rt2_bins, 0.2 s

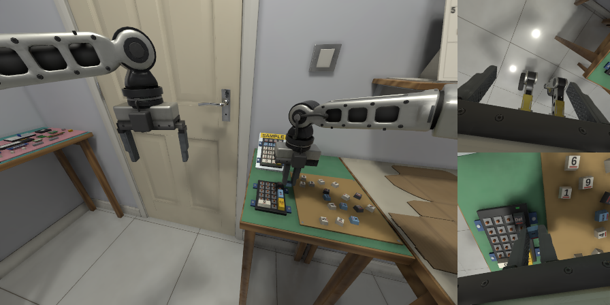R 507 -190 47, 0 0 -100, -15 -99 0, 15. L 447 164 172, 0 0 -100, 0 -100 0, 110. Base. Camera 131 0 355, 88 0 -48, 0 -100 0

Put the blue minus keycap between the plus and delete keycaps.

0 130 141 125 127 128 116 255 128 128 128 128 128 128 0 128 128 128
